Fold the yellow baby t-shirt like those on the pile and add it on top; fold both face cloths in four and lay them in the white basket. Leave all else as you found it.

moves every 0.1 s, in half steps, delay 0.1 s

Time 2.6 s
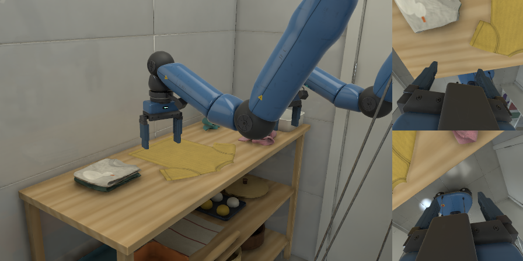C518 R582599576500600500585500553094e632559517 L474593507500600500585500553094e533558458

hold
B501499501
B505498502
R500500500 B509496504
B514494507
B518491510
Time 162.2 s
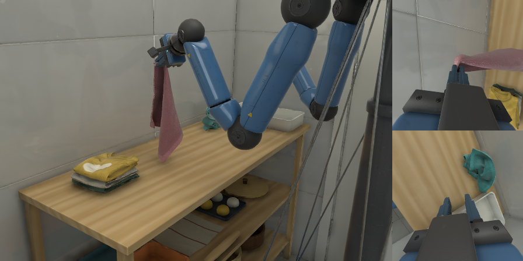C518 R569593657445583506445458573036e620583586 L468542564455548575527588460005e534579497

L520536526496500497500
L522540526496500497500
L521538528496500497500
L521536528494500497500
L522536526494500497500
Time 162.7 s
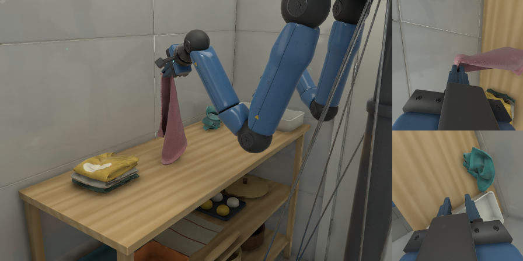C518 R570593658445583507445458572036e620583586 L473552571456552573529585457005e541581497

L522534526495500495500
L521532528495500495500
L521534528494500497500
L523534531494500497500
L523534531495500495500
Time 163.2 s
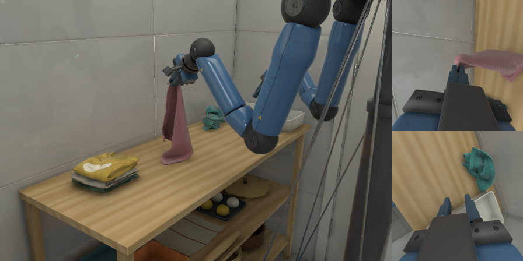C518 R570593658445583507445458572036e620583586 L479561579458558570532582452005e545582497

L521532528494502497500
L521532528494500497500
L521532528494500497500
L521532528494500497500
L520530526497500495500
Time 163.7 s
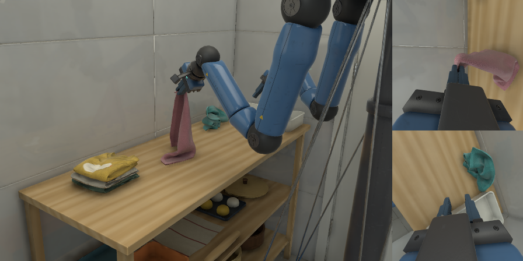C518 R570593658445583507445458572036e620583586 L485571587460563567535578448005e548582498

L520528526497500495500
L520528526494500497500
L520528526494500497500
L518528524494500497500
L516526521494502497500
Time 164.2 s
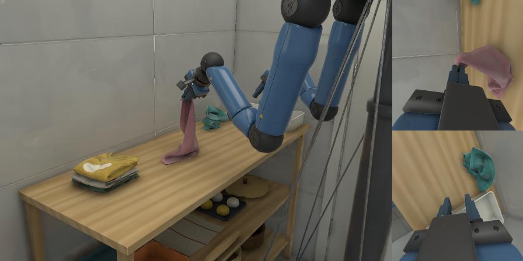C518 R570593658445583507445458572036e620583586 L490579595462567564538574445005e549582500

L516526521494500497500
L516526521497500495500
L516524521497500495500
L516522521496500497500
L515522519496500497500
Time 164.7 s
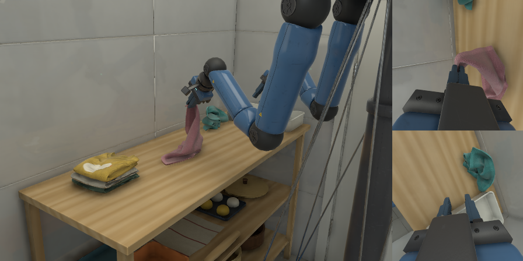C518 R570593658445583507445458572036e620583586 L495586601465571561540570441005e550582503

L515522519494500497500
L515522519
L513522517496500497500
L513522517496500497500
L513520519496500497500
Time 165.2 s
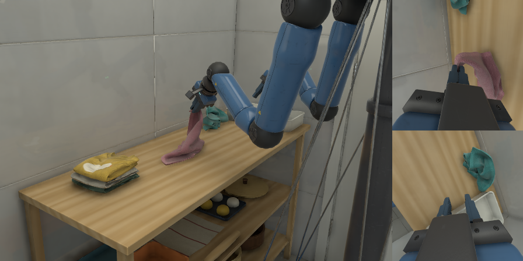C518 R570593658445583507445458572036e620583586 L498593606467574558542567439005e550581506

L513520519496500497500
L513518517496500497500
L508512510
hold
L500498498
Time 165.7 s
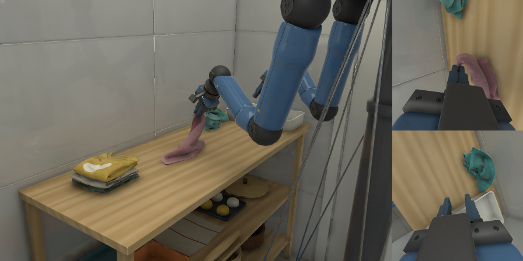C518 R570593658445583507445458572036e620583586 L502598611468577556543564437005e550580509

hold
hold
hold
L510504500496500497500
L520508500494498497500
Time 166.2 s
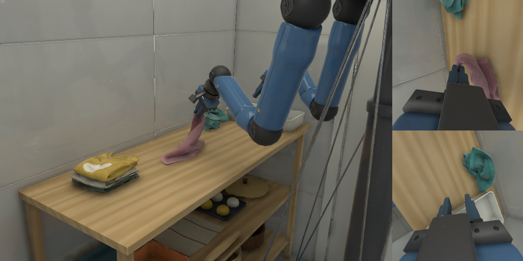C518 R570593658445583507445458572036e620583586 L502598611468577556543564437005e550580509

L524508500494496497500
L526510501493496495500
L529512499493496495500
L531514500491496494500
L533516496491496492500
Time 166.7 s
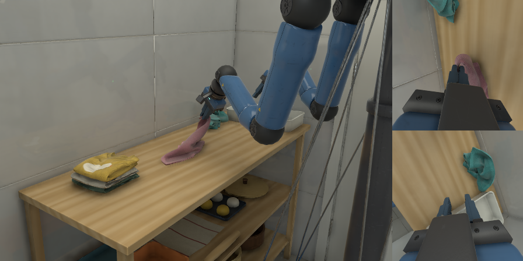C518 R570593658445583507445458572036e620583586 L509601611470581550548558434005e551580510

L535518496491496492500
L536522494489496492500
L536522492488494490500
L534524490488494490500
L534526490488494490500
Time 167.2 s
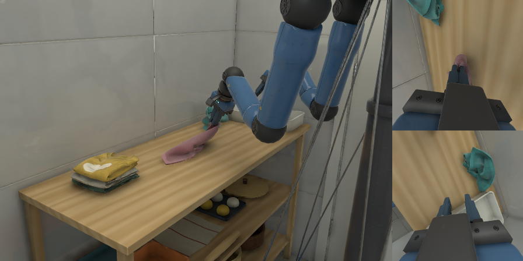C518 R570593658445583507445458572036e620583586 L519607609475588540556547432005e553579512

L534526490488496490500
L533526488488496490500
L528526489490496490500
L527526489490496490500
L524524490490496490500
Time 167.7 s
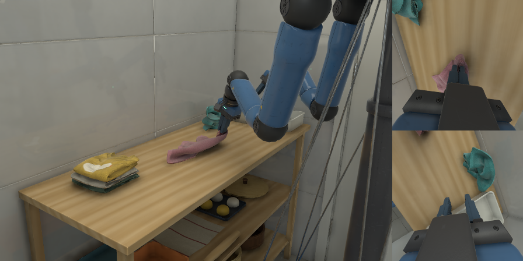C518 R570593658445583507445458572036e620583586 L527614606482594529563534430005e554579514

L522524490491496492500
L520522490491496492500
L518520489493498493500
L516518491493498495500
L512516490493498495505
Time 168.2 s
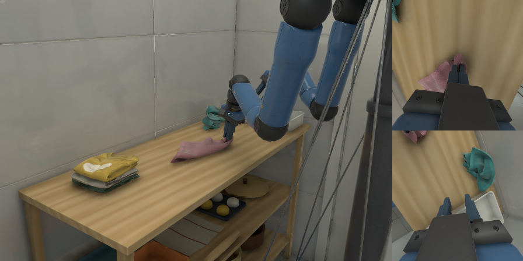C518 R570593658445583507445458572036e620583586 L533620604488597521567524430005e555578514

L507508495496498497500
hold
L500500500
L500500500500500500510
hold
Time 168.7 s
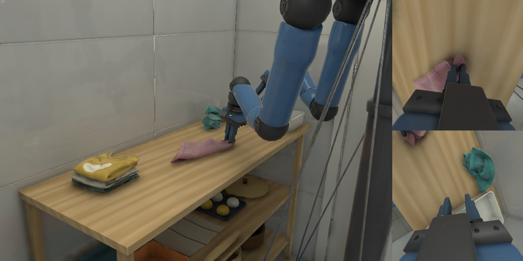C518 R570593658445583507445458572036e620583586 L534622603489598518568521430016e555578515

L500498500500500500510
hold
L498496500500500500503
L498490498
L498482498500500500503
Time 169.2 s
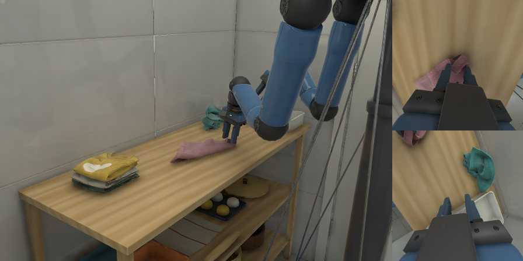C518 R570593658445583507445458572036e620583586 L534621603489598518568521430033e555578515

L497478495
L495474493
L492474488502500500500
L487474483504500503500
L480474476504500503500
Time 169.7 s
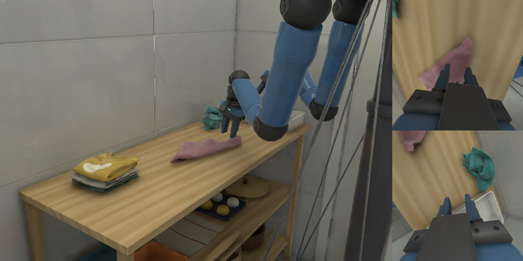C518 R570593658445583507445458572036e620583586 L532615601489597519568522430036e555578514

L473472469504500503500
L467474461503500505500
L461474456
L458474453502500502500
L456476451504500503500
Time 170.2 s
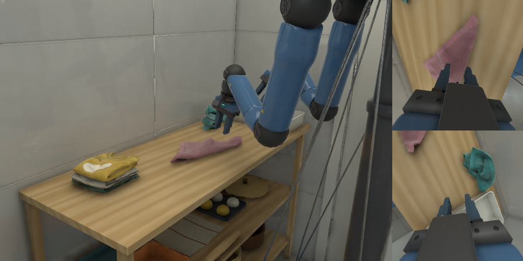C518 R570593658445583507445458572036e620583586 L524608591486596522567526431036e554581508

L455480449503500505500
L453484448503500505500
L453488448
L454492451502500502500
L456496453
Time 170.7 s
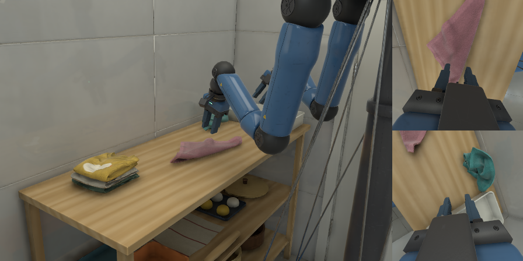C518 R570593658445583507445458572036e620583586 L511603577483595525566530431036e553583499

L457498455
L457500455
L454500453498498500500
L452502452
L452502452498500500500
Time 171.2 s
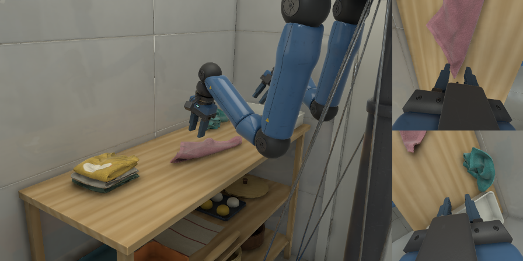C518 R570593658445583507445458572036e620583586 L499603564483595525567530432036e552584494

L452502452
L450504450498500500500
L448506450
L448506450498500498500
L446506449
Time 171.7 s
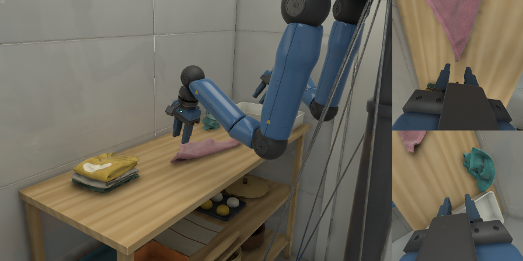C518 R570593658445583507445458572036e620583586 L485604551484596524567528431036e550584491

L450508454
L469506470
hold
L500498500
hold
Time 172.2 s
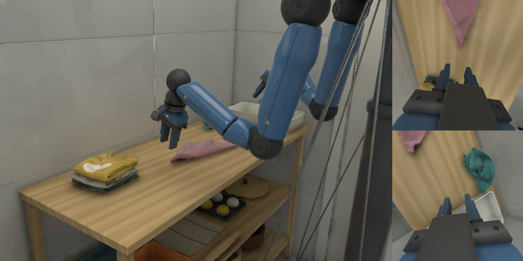C518 R569593658445583507445458572036e620583586 L477605542485596524567528431036e547583490

hold
hold
R486500487500498498500 L500500500500500498500
R474502475503494494500 L500502500503498496500
R471504470503492494500 L500502500505498495500
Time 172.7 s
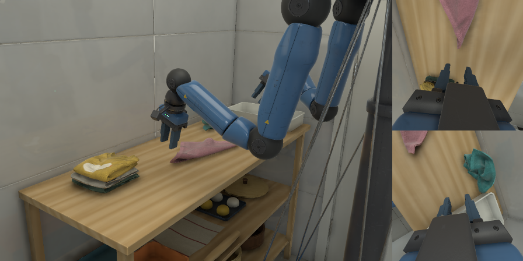C518 R568593656446584506444458571036e620583586 L477605543485596524567527431036e547583490

R471504470501492494500 L502502500505500495500
R469504470501492494500 L500502500505500495500
R467504469501492494500 L500502502505498495500
R465504467503492494500 L500500502505498495500
R465504467503492494500 L502502502505500495500
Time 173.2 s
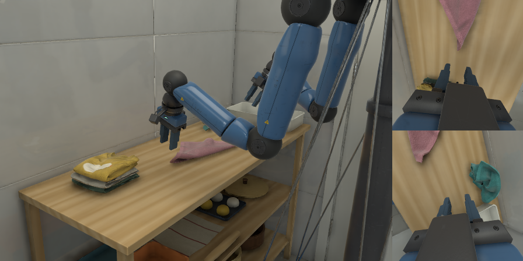C518 R559594647451587504436460566036e618584583 L477606543490595528570527433036e546583490

R463506467501490494500 L502502500505500495500
R462508464501490492500 L500502502505498495497
R460508464503490493500 L500504502505498493500
R458508464503488493500 L502504502505498493500
R456508463501488492500 L502504502507498493500
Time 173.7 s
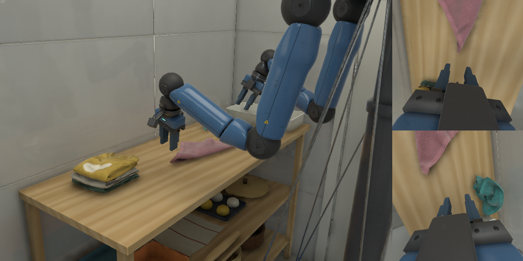C518 R548597638456590502428463559036e616584581 L477607543495594533572526435036e545583490

R454510463502488490500 L502504502507498493500
R452510463504488491500 L500504502508498491500
R450512462504486491500 L499504504508498491500
R450512462504486491500 L501506504508498491500
R450512464504486491500 L501506504508498491500
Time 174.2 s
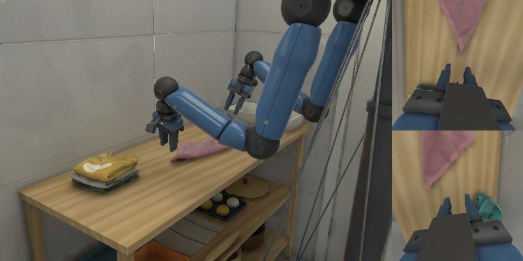C518 R535600628465594500418469548036e610583582 L477608544501592540575525439033e544583489

R451514467502486490500 L501506504508498491500
R449514468502486490500 L501506504508498491500
R445516467502484490500 L501506504508498491500
R443518469504484491500 L501506504508498491500
R440518471504484491500 L503508505508500491500
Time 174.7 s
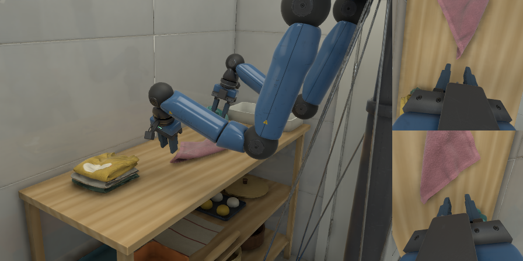C518 R521604618474597499409477535036e600580583 L477610546508588546578523442033e543583489

R440518473502486490500 L503508505507500493500
R442520475502486490500 L501508504505500495500
R443520477504486491500 L503508505503500494500
R447520478503486493500 L503506505503500496500
R453520481501486492500 L503506505503500496500
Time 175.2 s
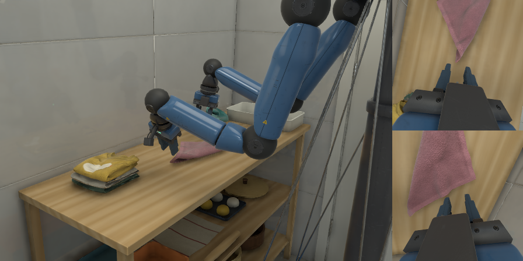C518 R504610611484599499403485521036e586575584 L478613547513585551580521443033e542583489

R458520484501486492500 L503508505503502496500
R462518485501486492500 L501508506503502496500
R470518488503488493500 L501508506501500496500
R475518491503488493500 L503508505501500496500
R481518492501490494500 L503506505503500496500
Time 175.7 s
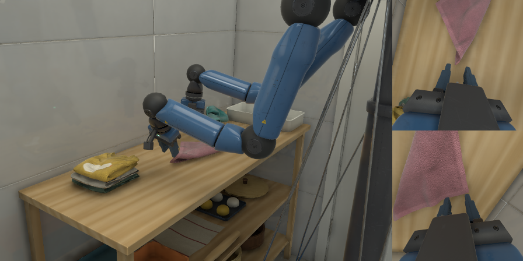C518 R494616607493600499401493509036e575569584 L478615549517584552580519443033e541582489

R487514494501492494500 L503506505
R493514497501494496500 L503506505502502498500
R493516497498498498500 L503506505503502496500
R494516497498500498500 L501506504
R494514497498500498500 L501506504500500498500
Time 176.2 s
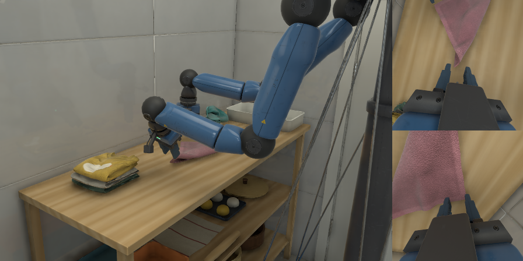C518 R491620606497600499400497503036e570565584 L479617550520582554580518443033e541582489

R496514497498500498500 L501506504500500498500
R498514498498500498500 L501504504502500498500
R498514500498500498500 L503504505502500498500
R498512500498500498500 L504506503500500498500
R500508500498500500500 L502504502
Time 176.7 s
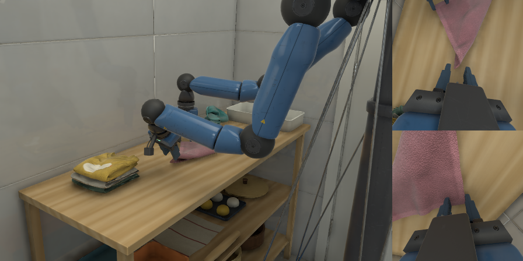C518 R490624605500600497400500503036e567562585 L480618551521581555580518443033e541582489

hold
hold
hold
L502502500
L503506505
L503510507
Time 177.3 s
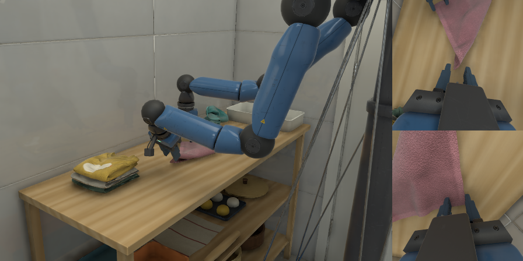C518 R490625605500600497400500503036e567562585 L480619551521581555580517443033e541582490

L505512507500502498500
L504514509
L504512509502500500500
L504512509
L505512507
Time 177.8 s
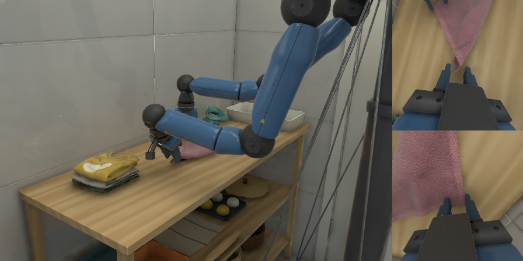C518 R490625605500600497400500503036e567562585 L481623554522580555580517442033e541582490

L503510507
L503508505
hold
hold
L500500500500500500485
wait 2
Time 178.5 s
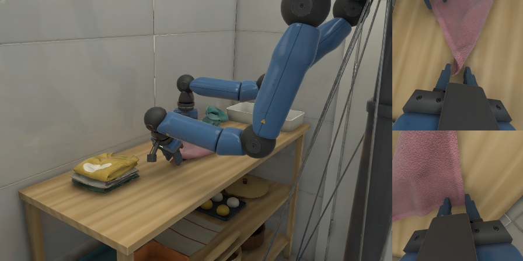C518 R490625605500600497400500503036e567562585 L482625555522580555580517443033e541582490

hold
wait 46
L500498500500500500491
L500498500500500500491
L500500500500500500491
hold
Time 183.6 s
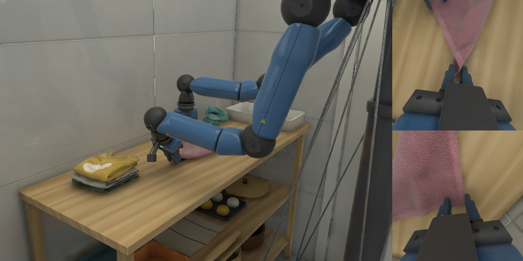C518 R490625605500600497400500503036e567562585 L481625555522580555580517443018e541582490

L500500500500500500495
hold
L502498500
hold
hold
L500500500
